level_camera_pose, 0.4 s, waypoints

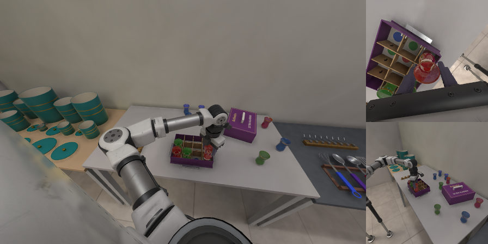R 133 515 380, 0 100 0, 61 0 -79, 50. Base. Camera 632, 0 65 76, 100 0 0
R533629345500600500561500421050 B500500500

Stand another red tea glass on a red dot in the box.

R533639345500600500561500421042
